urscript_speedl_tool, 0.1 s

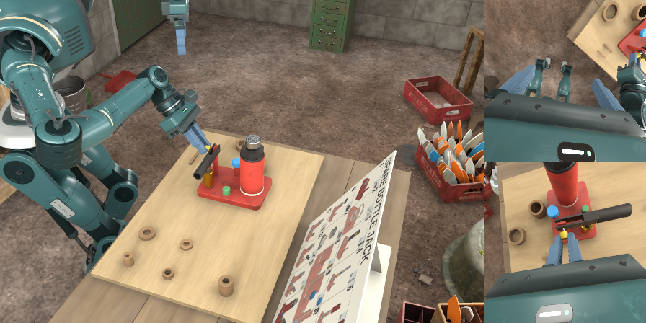R -96 718 990, 57 79 -21, -34 0 -94, 12. L -164 542 1240, 0 100 0, 9 0 -100, 110. Base. Camera 828, 0 61 79, 100 0 0

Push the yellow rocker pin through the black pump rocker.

speedl(in_tool([0.021, -0.001, 0.016, 0.00, 0.00, 0.00]), a=5) # right
rq_move(254) # right
speedl(in_tool([0.000, 0.000, 0.000, 0.00, 0.00, 0.00]), a=5) # left
rq_move(0) # left
set_base([0.000, 0.000, 0.00])
